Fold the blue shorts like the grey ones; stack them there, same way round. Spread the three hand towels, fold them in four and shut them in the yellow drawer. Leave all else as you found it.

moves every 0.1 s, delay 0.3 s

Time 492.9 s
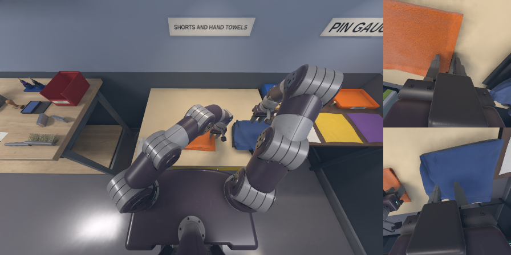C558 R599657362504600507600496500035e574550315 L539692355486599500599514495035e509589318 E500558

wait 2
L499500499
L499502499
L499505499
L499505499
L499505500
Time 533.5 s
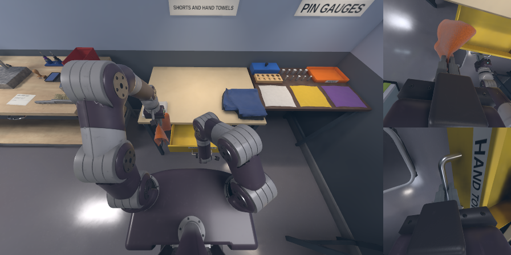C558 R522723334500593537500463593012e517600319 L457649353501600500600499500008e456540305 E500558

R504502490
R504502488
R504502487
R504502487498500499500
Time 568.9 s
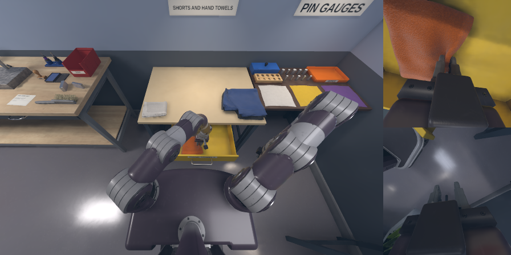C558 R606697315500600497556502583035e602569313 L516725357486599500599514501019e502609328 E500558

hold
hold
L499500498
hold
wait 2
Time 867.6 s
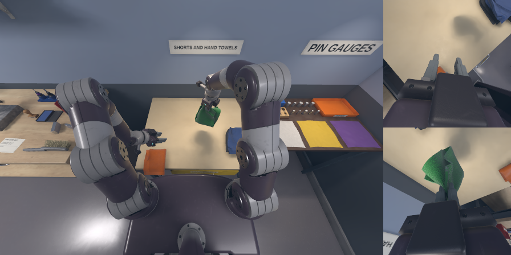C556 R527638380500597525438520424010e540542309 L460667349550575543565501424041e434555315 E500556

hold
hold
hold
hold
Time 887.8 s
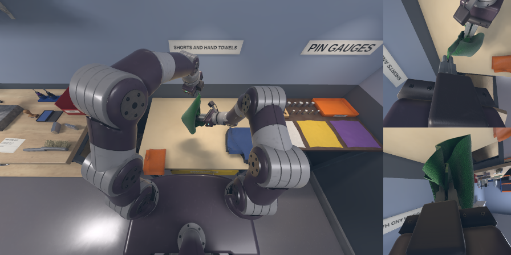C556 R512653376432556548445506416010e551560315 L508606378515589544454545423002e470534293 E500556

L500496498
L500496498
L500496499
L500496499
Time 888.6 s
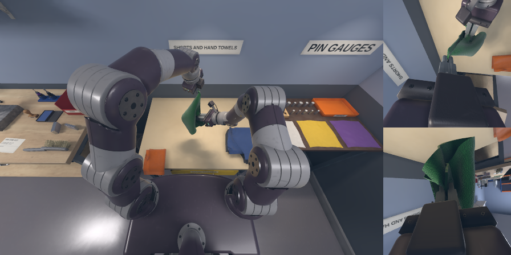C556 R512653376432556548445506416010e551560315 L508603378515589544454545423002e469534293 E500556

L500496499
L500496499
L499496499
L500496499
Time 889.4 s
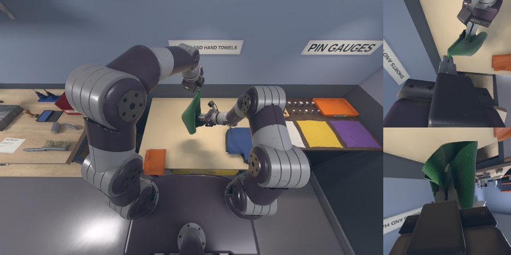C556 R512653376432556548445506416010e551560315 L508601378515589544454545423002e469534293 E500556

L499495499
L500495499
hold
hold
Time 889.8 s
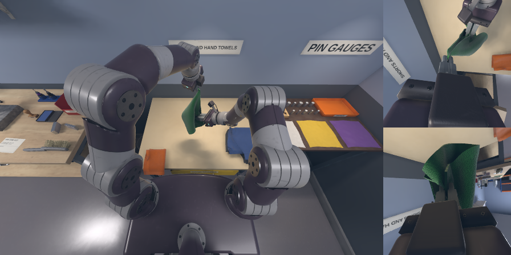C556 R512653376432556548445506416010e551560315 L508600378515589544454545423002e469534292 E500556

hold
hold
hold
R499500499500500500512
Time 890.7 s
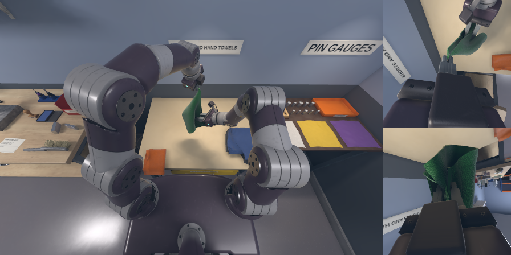C556 R512653376432556548445506417022e551560315 L508599378515589544454545423002e469533292 E500556

hold
hold
hold
hold
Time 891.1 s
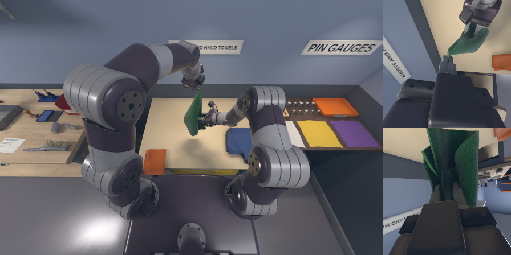C556 R512654376432556548445505417030e551560315 L508599378515589544454545423002e469533292 E500556

hold
hold
hold
hold
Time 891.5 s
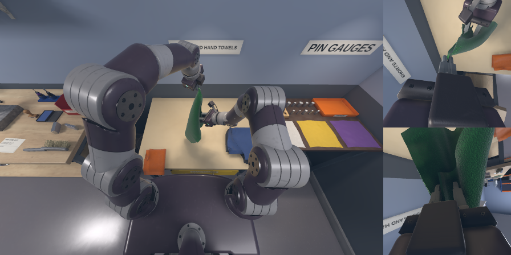C556 R512653376432556548445505417030e551560315 L508599378515589544454545423002e469533292 E500556

hold
hold
hold
hold
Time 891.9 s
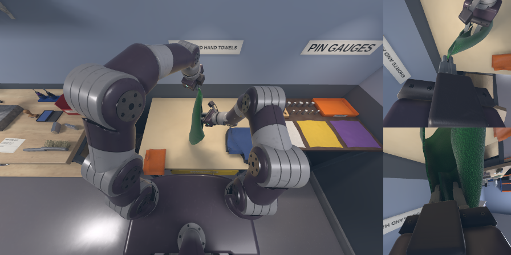C556 R512653376432556548445505417030e551560315 L508599378515589544454545423002e469533292 E500556

hold
hold
hold
hold
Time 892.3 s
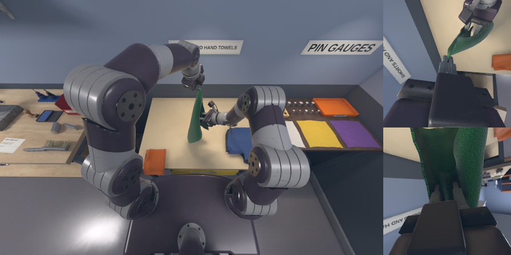C556 R512653376432556548445505417030e551560315 L508599378515589544454545423002e469533292 E500556

hold
hold
hold
hold
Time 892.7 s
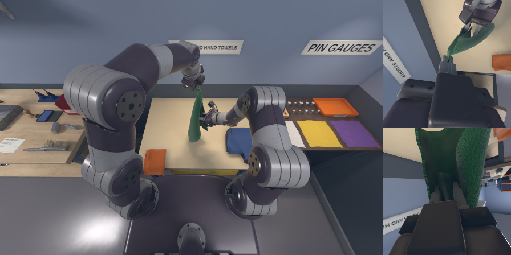C556 R512653376432556548445505417030e551560315 L508599378515589544454545423002e469533292 E500556

hold
hold
hold
hold
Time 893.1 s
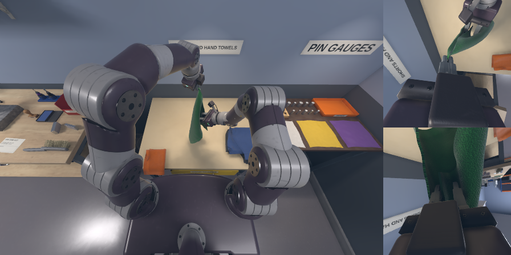C556 R512653376432556548445505417030e551560315 L508599378515589544454545423002e469533292 E500556

hold
hold
hold
hold
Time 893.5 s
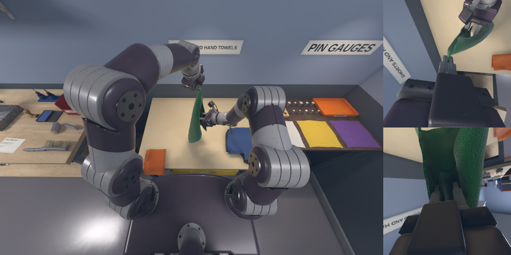C556 R512653376432556548445505417030e551560315 L508599378515589544454545423002e469533292 E500556

hold
hold
hold
hold
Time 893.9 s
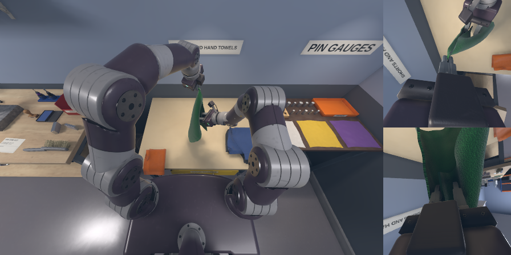C556 R512653376432556548445505417030e551560315 L508599378515589544454545423002e469533292 E500556

hold
hold
hold
hold
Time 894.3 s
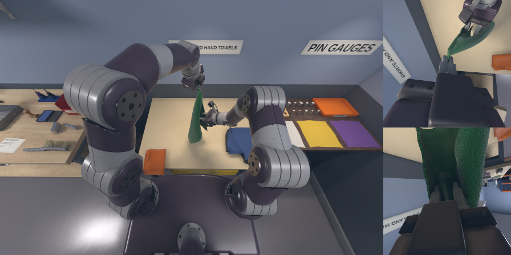C556 R512653376432556548445505417030e551560315 L508599378515589544454545423002e469533292 E500556

hold
hold
hold
hold
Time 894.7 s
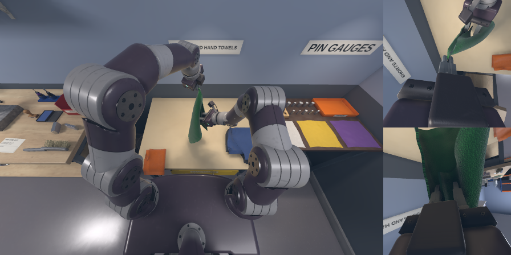C556 R512653376432556548445505417030e551560315 L508599378515589544454545423002e469533292 E500556

hold
hold
hold
hold
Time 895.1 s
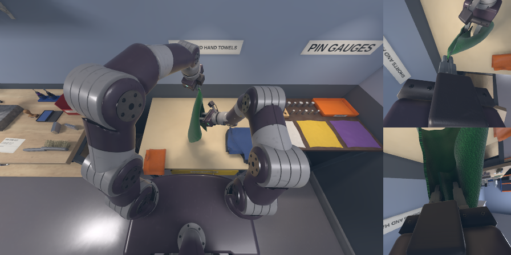C556 R512653376432556548445505417030e551560315 L508599378515589544454545423002e469533292 E500556

hold
hold
hold
hold
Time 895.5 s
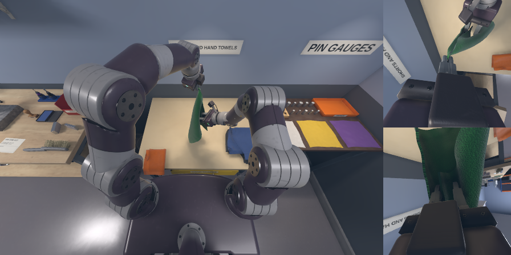C556 R512653376432556548445505417030e551560315 L508599378515589544454545423002e469533292 E500556

hold
hold
R501502497
R503506496501500500497
R506511495
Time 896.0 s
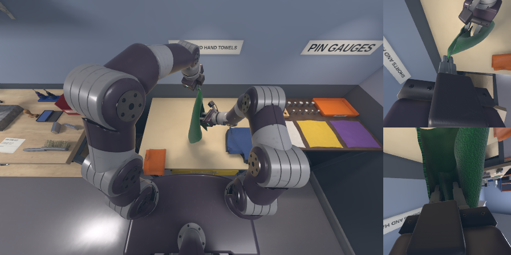C556 R512653376432556548445505417030e551560315 L508599378515589544454545423002e469533292 E500556

R507514495
R507515494
R507514494
R507512495
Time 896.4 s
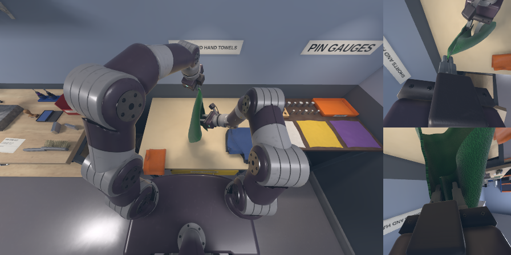C556 R514657375432555548445506416027e552562316 L508599378515589544454545423002e469533292 E500556

R505508496 L499498498
R502504497
hold
hold
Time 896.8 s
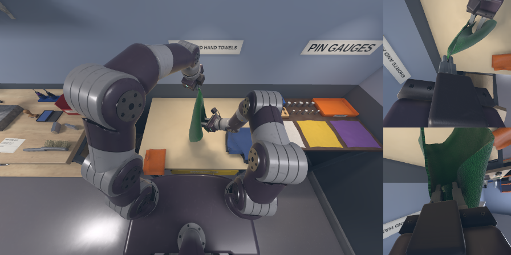C556 R517663373432555548445506416027e554567318 L508599378515589544454545423002e469533292 E500556

hold
hold
hold
hold
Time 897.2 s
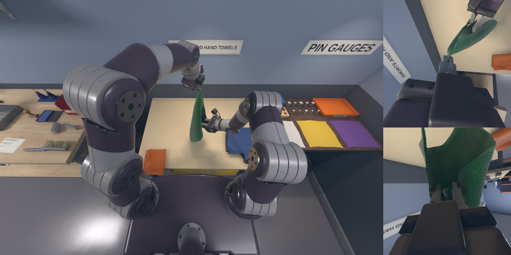C556 R517664373432555548445506417027e554567318 L508599378515589544454545423002e469533292 E500556

hold
hold
hold
hold
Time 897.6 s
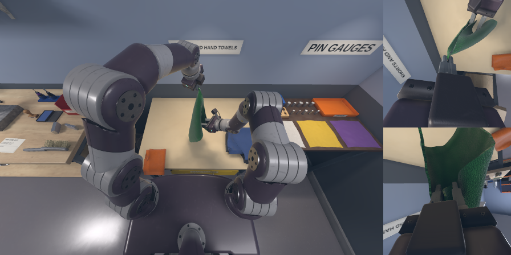C556 R517664373432555548445506417027e554567318 L508599378515589544454545423002e469533292 E500556

hold
hold
hold
R500499499
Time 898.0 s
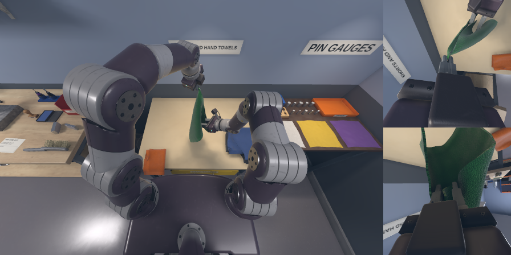C556 R517664373432555548445506417027e554567318 L508599378515589544454545423002e469533292 E500556

R503499497500500500497
R506498495500500500494
R508498494
R508498493500500499497
R508498493
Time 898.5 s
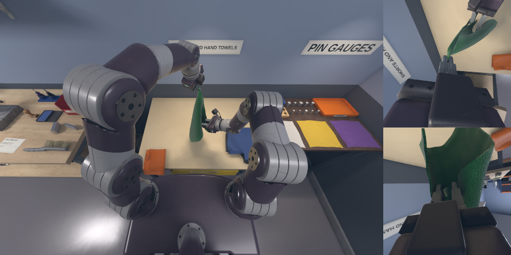C556 R518663372432555548445506417021e555567318 L508599378515589544454545423002e469533292 E500556

R507498494
R504499496
R501499498
hold
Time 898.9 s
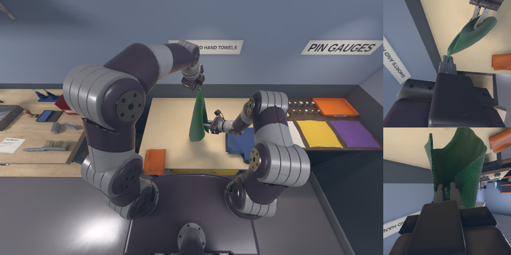C556 R522663370433556548445506417018e557566317 L508599378515589544454545423002e469533292 E500556

R499499499500500500503
R500499499
hold
R500499499500500500497
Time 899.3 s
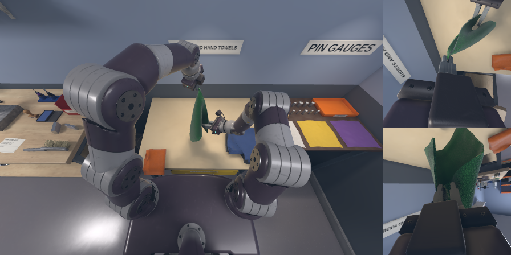C556 R522663369433556548445506417018e558566316 L508599378515589544454545423002e469533292 E500556

R499499499
hold
hold
hold
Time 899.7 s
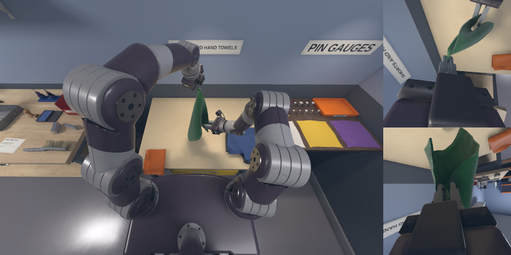C556 R523663369432556548445506417018e558566316 L508599378515589544454545423002e469533292 E500556

hold
R500499499500500500503
R500499499500500500492
R501498498500500500490
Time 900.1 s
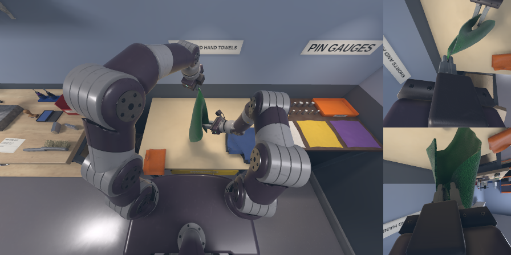C556 R522663369432556548445506417018e558566316 L508599378515589544454545423002e469533292 E500556

R502497497500500500491
R502496497500500500495
R502497497500500500495
R501498497500500500495
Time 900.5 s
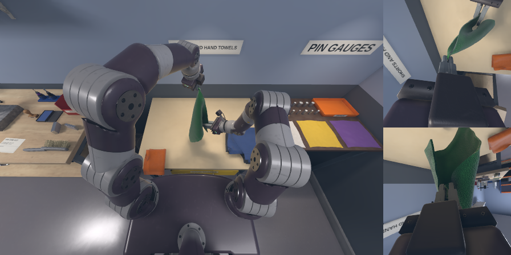C556 R523663369432556548445506417011e558566316 L508599378515589544454545423002e469533292 E500556

hold
R500499499
hold
hold
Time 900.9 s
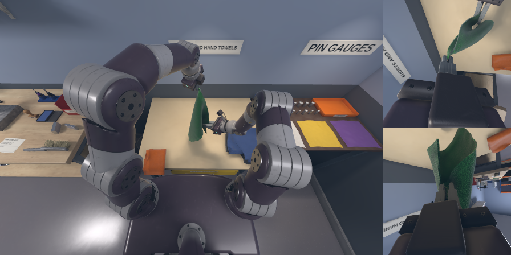C556 R524662368432556548445506417008e559565316 L508599378515589544454545423002e469533292 E500556

hold
hold
hold
hold
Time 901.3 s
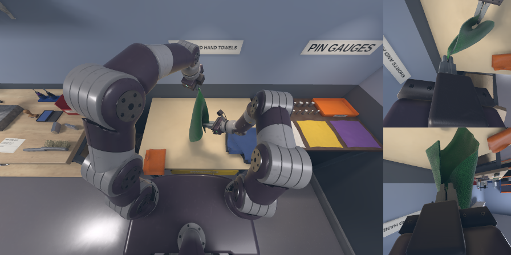C556 R524662368432556548445506417008e559565316 L508599378515589544454545423002e469533292 E500556

hold
hold
hold
hold
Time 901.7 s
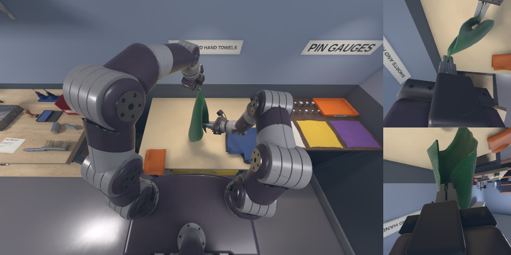C556 R524662368432556548445506417008e559565316 L508599378515589544454545423002e469533292 E500556

hold
hold
hold
hold
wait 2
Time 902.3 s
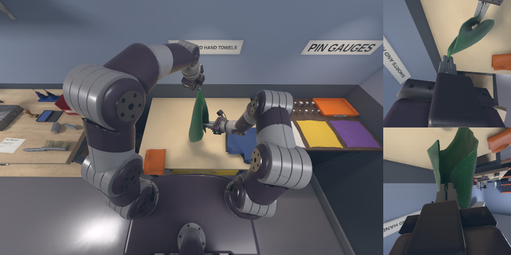C556 R524662368432556548445506417008e559565316 L508599378515589544454545423002e469533292 E500556

hold
hold
hold
hold
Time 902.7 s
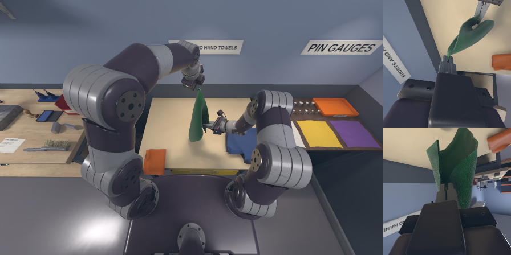C556 R524662368432556548445506417008e559565316 L508599378515589544454545423002e469533292 E500556

R502498498500499497500 L495501498500499500500
R506496498500497493500 L490503497499497500500
R510493497500496489500 L485505496498495499500
R512490497500495486500 L482506495497493499500
R511489496499495485500 L480507495497492500500
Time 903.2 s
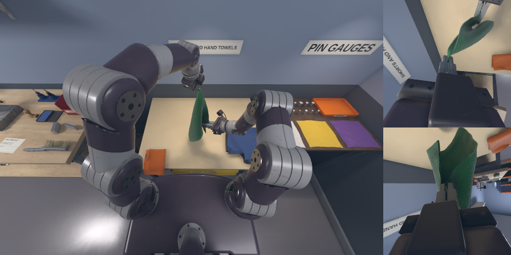C556 R524662368433557548446506416008e559564315 L507599378514589544455545423002e468533292 E500556

R511487497499495485500 L479507495497492500500
R510486498499495484500 L480507495498493499500
R509485499499494484500 L480508495497493499500
R509482500499494485500 L480507495497492500500
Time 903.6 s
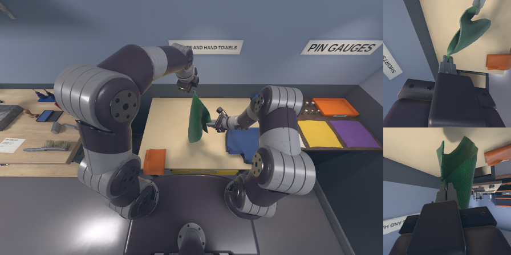C556 R529658367441568543453515413008e558557311 L501602377511590542462543418002e467533291 E500556

R509479501499495485500 L480507495497492500500
R508477502499495485500 L480507495497493500500
R507476503499495485500 L480507495497493499500
R505476503499494485500 L480507495497492499500
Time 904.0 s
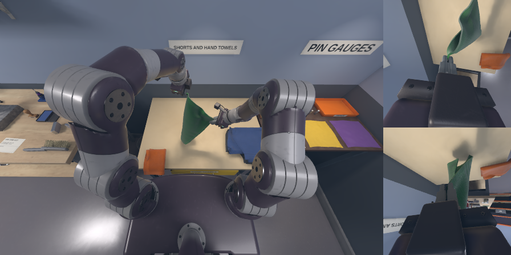C556 R534652367454581538465523409008e555548306 L492605375508592539472540413002e465532290 E500556

R503475502499494484500 L480507495498492500500
R501475501499495485500 L481507495498492500500
R500473502500495485500 L481507495497492499500
R497472502499495485500 L481507495497493499500
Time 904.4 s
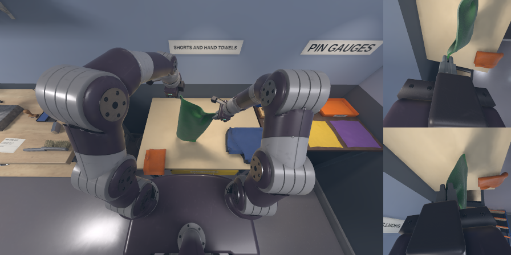C556 R537642369470589534477528407007e551540302 L484609374505593536482537409002e462532290 E500556

R496471502499495484500 L481507495497493500500
R496475502500496486500 L484506496498494500500
R496481501500497490500 L487504496499495500500
R498490500
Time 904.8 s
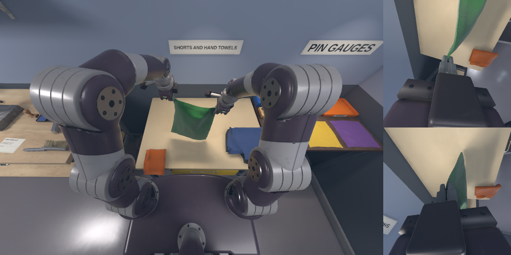C556 R536631370487594532491531405007e547535296 L476612372502594533493533406002e461532290 E500556

R500495499 L498500498
hold
hold
hold
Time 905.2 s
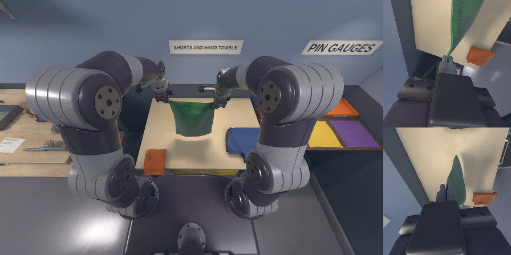C556 R535623371500595531500531405007e545533294 L471614371500595531499531405002e460532290 E500556

L500499499
hold
hold
hold
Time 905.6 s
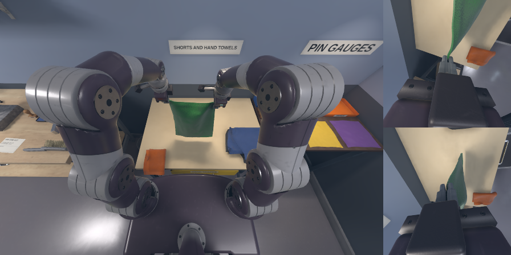C556 R535623371499595531500531405007e545533294 L471614371500595531499531405002e460532290 E500556

hold
R500499499500500499500
hold
hold
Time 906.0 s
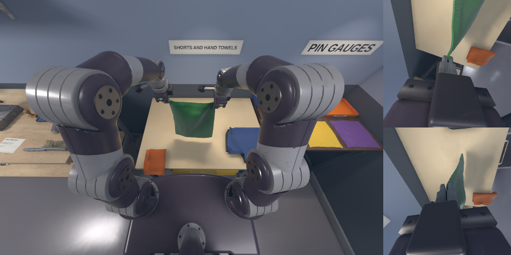C556 R535623371499595531500531405007e545533294 L471614371500595531499531405002e460532290 E500556

hold
hold
hold
hold
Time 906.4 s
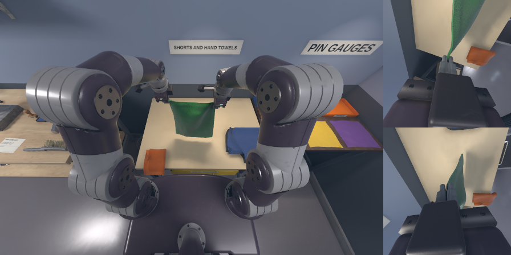C556 R535623371500595531500531405007e545533294 L471614371500595531499531405002e460532290 E500556

hold
hold
hold
hold
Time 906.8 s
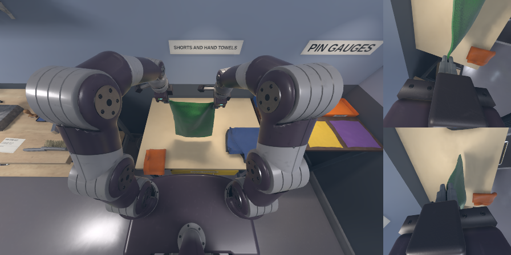C556 R535623371500595531500531405007e545533294 L471614371500595531499531405002e460532290 E500556

hold
hold
hold
hold
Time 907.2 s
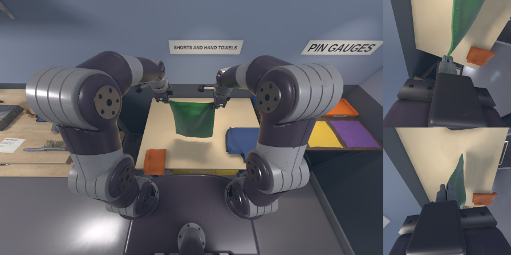C556 R535623371500595531500531405007e545533294 L471614371500595531499531405002e460532290 E500556

hold
hold
hold
hold
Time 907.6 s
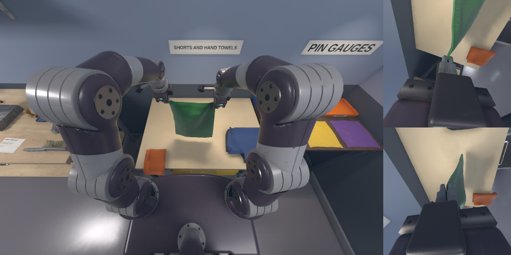C556 R535623371500595531500531405007e545533294 L471614371500595531499531405002e460532290 E500556

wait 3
B501500500
B508500500
B522500500
L500500502499499500500 B537499501
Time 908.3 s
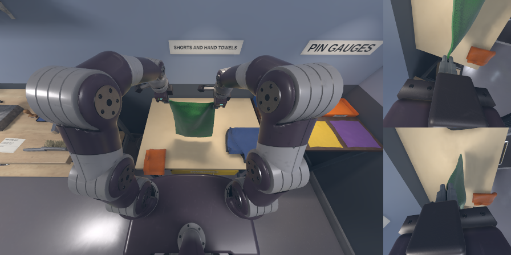C556 R535623371500595531500531405007e545533294 L471614371500595531499531405002e460532290 E500556

B547499501
B549499501
B546500501
B536500501
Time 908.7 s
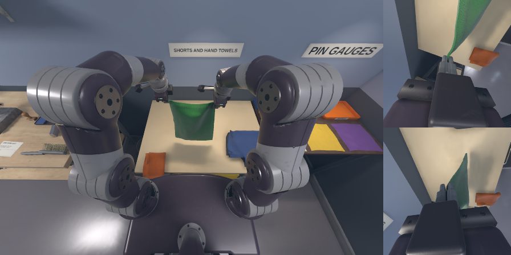C555 R535622372500595531500531405007e545533294 L471613372500595532500532405002e460532291 E500556

B520500500
hold
hold
hold
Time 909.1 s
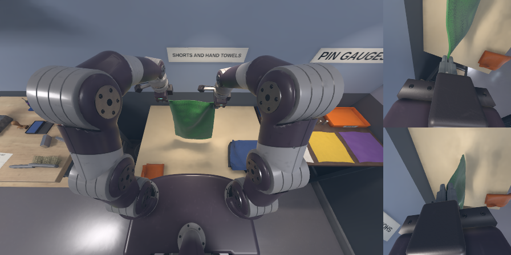C556 R535624370500595530500530405007e545533289 L471615370500595530500530405002e460532286 E500556

hold
hold
hold
hold
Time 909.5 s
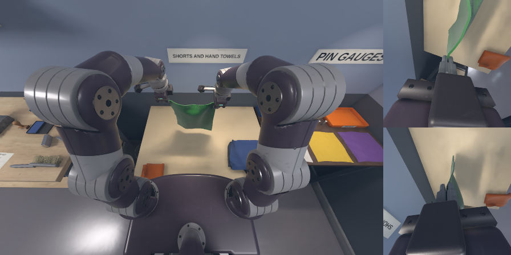C556 R535622371500595531500531405007e545533295 L471613371500595531500531405002e460532291 E500556

hold
hold
hold
hold
